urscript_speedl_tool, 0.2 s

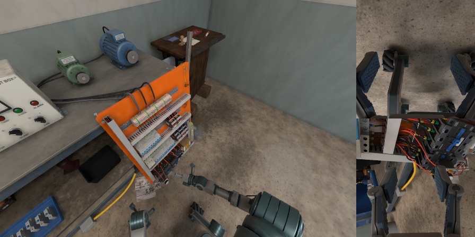R -20 985 243, -80 47 37, 52 85 5, 54. L -189 989 -17, 0 100 -1, 67 0 74, 96. Base. Head -48 52. Camera 1326, 0 79 61, 100 0 0

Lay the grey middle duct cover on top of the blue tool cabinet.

speedl(in_tool([0.022, -0.023, 0.042, 0.43, 0.42, 0.43]), a=5) # right
rq_move(124) # right
speedl(in_tool([0.000, 0.000, 0.000, 0.00, 0.00, 0.00]), a=5) # left
rq_move(0) # left
set_base([0.000, 0.000, 0.00])
set_head([0.00, 0.00])
